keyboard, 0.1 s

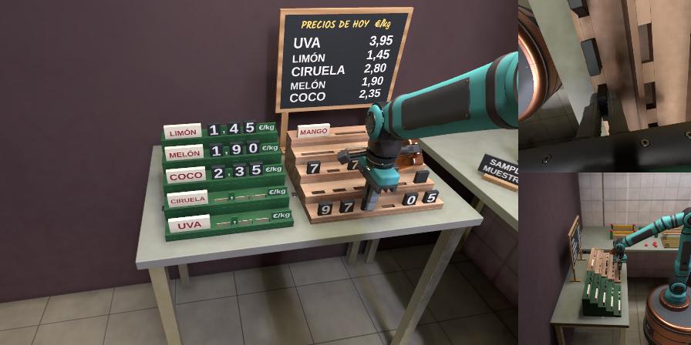R 284 531 644, 0 100 0, -18 0 98, 10. Camera 526, 1 57 82, 100 -2 0

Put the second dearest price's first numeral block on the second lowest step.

> r9 w1 x10
